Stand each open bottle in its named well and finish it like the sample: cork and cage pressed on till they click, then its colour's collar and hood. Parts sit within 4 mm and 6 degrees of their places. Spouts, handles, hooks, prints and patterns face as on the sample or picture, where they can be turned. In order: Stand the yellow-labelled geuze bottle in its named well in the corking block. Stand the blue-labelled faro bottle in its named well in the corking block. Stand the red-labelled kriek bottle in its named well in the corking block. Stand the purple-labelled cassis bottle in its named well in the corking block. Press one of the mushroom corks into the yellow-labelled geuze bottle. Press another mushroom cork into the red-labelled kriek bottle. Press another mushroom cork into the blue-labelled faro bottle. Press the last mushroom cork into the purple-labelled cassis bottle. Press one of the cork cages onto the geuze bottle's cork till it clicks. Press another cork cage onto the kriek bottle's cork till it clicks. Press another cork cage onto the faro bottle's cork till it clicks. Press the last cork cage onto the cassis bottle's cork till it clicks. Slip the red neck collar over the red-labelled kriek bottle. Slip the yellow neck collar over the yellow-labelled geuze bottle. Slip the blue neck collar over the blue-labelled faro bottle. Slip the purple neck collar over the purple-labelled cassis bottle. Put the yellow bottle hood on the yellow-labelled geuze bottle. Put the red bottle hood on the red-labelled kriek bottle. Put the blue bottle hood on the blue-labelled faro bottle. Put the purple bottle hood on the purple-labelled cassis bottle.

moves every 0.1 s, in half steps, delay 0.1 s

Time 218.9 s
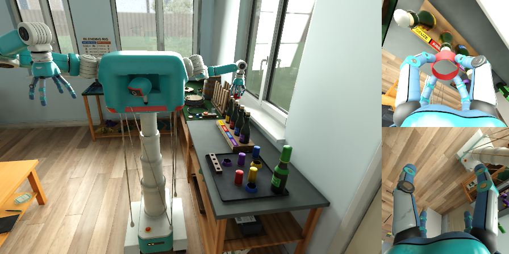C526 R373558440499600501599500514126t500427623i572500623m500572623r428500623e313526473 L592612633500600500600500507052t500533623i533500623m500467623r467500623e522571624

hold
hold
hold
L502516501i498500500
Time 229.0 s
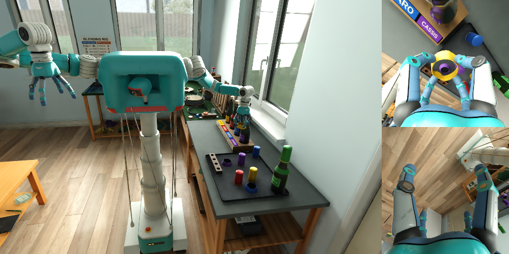C526 R373558440499600501599501514126t500427623i572500623m500572623r428500623e313526473 L584635560500600500599500516050t500532623i533500623m500468623r469500623e532586614

L466458596500502500500
L471456599500504500500e420476531
L478456598e427500511
L487458599e439496509
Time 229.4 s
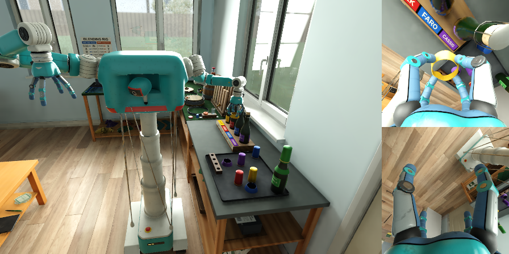C526 R373558440499600501599501514126t500427623i572500623m500572623r428500623e313526473 L577626581500600500599500513051t500532623i533500623m500468623r469500623e515581621

L501460599500502500500e460476514
L511460601e480476511
L520462601500502500500e496484507
L526466600502504501500e510490503
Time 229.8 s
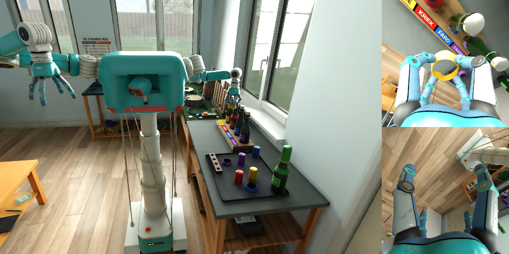C526 R373558440499600501599500514126t500427623i572500623m500572623r428500623e313526473 L578617604500600500599500512051t500532623i533500623m500468623r469500623e509576624

L526470600e517490503
L525474602500502500500e521490503
L524478603500502500500e526488503
L521480604e533486503
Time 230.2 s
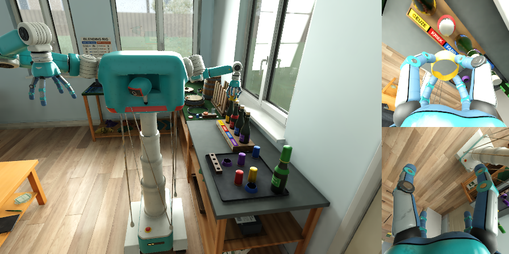C526 R373558440499600501599500514126t500427623i572500623m500572623r428500623e313526473 L584611626500600499599500510051t500532623i533500623m500468623r469500623e514574624

L520484606502504501500e540484502
L520488601e541480500
L516494590501502498500e541480500
L512502571501502498500e536486497
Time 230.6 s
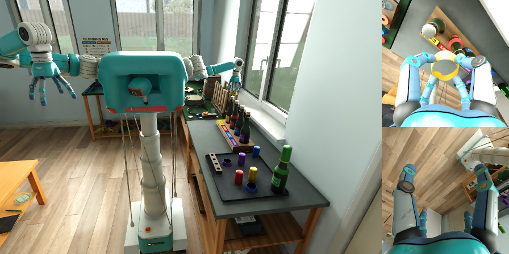C526 R373558440499600501599500514126t500427623i572500623m500572623r428500623e313526473 L588608649500600499600500508051t500532623i533500623m500468623r469500623e523569625

L508518542
L503526515502502501500t500498500
L501516503
L500504500m501501500
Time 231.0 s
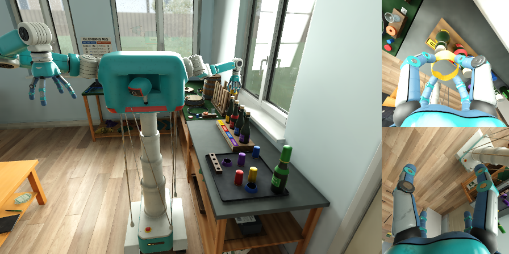C526 R373558440499600501599501514126t500427623i572500623m500572623r428500623e313526473 L590612656500600499600500507050t500531623i533500623m500468623r469500623e526570624

Li498500500m501501500
L500498500m501501500
hold
B494500501
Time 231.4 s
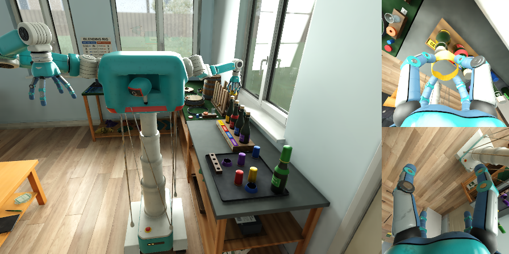C526 R373558440499600501599501514126t500427623i572500623m500572623r428500623e313526473 L590613656500600500600500507050t500531623i533500623m500468623r469500623e526570624

B487500503
B487500503
hold
hold
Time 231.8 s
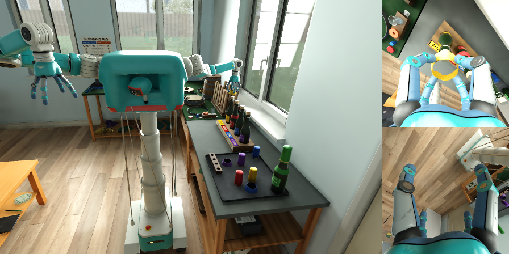C526 R372558445499600500599501514126t500427623i572500623m500572623r428500623e312526477 L589613662500600500600500507050t500531623i532500623m500468623r469500623e525570628

hold
hold
hold
hold
